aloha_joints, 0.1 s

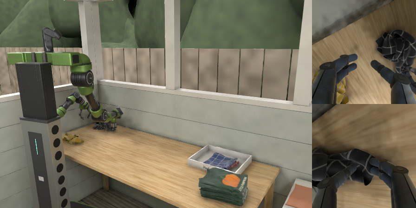R joints -7 25 59 57 -59 103, 667 -27 822, 14 29 -95, -41 -85 -32, 30, tips 0 -26 146, 12 21 146, -12 21 145. L joints 3 9 107 28 -83 135, 570 195 937, 8 2 -100, 70 -71 4, 30, tips 0 24 145, 12 -23 147, -12 -23 146. Torso joints 662. Base. Camera -1322 -1397 1659, 88 40 -25, 40 -91 -2
[0.045, 0.163, 1.861, 0.487, -1.450, 2.358, 0.23, 0.000, 0.024, 0.145, 0.012, -0.023, 0.147, -0.012, -0.023, 0.146, -0.129, 0.441, 1.030, 0.994, -1.029, 1.797, 0.24, 0.000, -0.026, 0.146, 0.012, 0.021, 0.146, -0.012, 0.021, 0.145, 0.662, 0.000, 0.000, 0.000]

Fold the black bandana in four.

[0.045, 0.164, 1.859, 0.486, -1.450, 2.359, 0.24, 0.000, 0.024, 0.146, 0.012, -0.024, 0.147, -0.012, -0.023, 0.146, -0.165, 0.475, 1.010, 0.789, -1.062, 1.933, 0.32, 0.000, -0.026, 0.146, 0.012, 0.031, 0.148, -0.012, 0.031, 0.148, 0.661, 0.000, 0.000, 0.000]
